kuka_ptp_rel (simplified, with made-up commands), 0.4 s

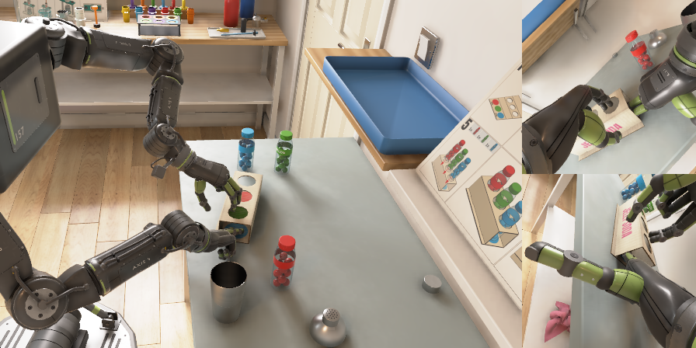R joints 31 16 -51 86 35 -54 -30, 495 3 736, 29 -8 -95, 34 94 2, 96, tips 123 4 33, 25 151 86, 2 160 93, -10 38 59, -27 36 54. L joints 70 42 -104 118 8 -72 97, 478 116 836, 27 -2 -96, -96 6 -27, 52, tips 15 -13 125, 24 -80 125, 7 -80 125, -10 -41 67, -21 -39 59. Torso joints 415. Base. Camera 578 -835 1610, -1 82 -57, 99 7 9

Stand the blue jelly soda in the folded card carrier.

R: SET_index({index_x 4.8, index_y -0.7, index_z 0.3})
R: SET_middle({middle_x 6.4, middle_y 0.0, middle_z 0.0})
L: PTP_REL {A1 0.94, A2 0.52, A3 0.93, A4 1.68, A5 1.53, A6 -1.16, A7 -0.95}
L: GRIP(51.8)
L: SET_ring({ring_x -0.1, ring_y 0.3, ring_z -1.1})
